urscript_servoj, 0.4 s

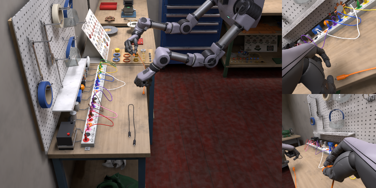R joints 42 -6 63 56 -67 -15, 678 -6 141, -10 76 -65, 89 36 29, 3, tips 15 37 124, 21 53 125, 5 56 125, -12 42 56, -28 39 51. L joints 32 3 75 2 -69 1, 656 300 56, 1 0 -100, -100 -3 -1, 11, tips 16 -28 109, 22 -64 110, 5 -44 74, -11 -40 66, -27 -37 59. Torso joints 523. Base. Camera 871 1750 1000, -11 -82 -56, -99 14 0
servoj([0.7266, -0.1058, 1.0992, 0.9688, -1.1694, -0.2539]) # right
rq_move(248) # right
set_thumb([0.015, 0.037, 0.124]) # right
set_index([0.021, 0.053, 0.125]) # right
set_middle([0.005, 0.056, 0.125]) # right
set_ring([-0.012, 0.042, 0.056]) # right
set_little([-0.028, 0.039, 0.051]) # right
servoj([0.5541, 0.0555, 1.3095, 0.0352, -1.2126, 0.0194]) # left
rq_move(227) # left
set_thumb([0.016, -0.028, 0.109]) # left
set_index([0.022, -0.064, 0.110]) # left
set_middle([0.005, -0.044, 0.074]) # left
set_ring([-0.011, -0.040, 0.066]) # left
set_little([-0.027, -0.037, 0.059]) # left
set_torso([0.523])
set_base([0.000, 0.000, 0.0000])

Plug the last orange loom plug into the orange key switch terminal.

servoj([0.7275, -0.1056, 1.0980, 0.9690, -1.1691, -0.2543]) # right
rq_move(255) # right
set_thumb([0.017, 0.057, 0.117]) # right
set_index([0.020, 0.043, 0.121]) # right
set_middle([0.005, 0.046, 0.121]) # right
set_little([-0.027, 0.039, 0.052]) # right
servoj([0.5437, 0.0554, 1.1841, 0.0492, -1.0856, -0.0055]) # left
rq_move(226) # left
set_index([0.023, -0.064, 0.110]) # left
set_ring([-0.011, -0.040, 0.065]) # left
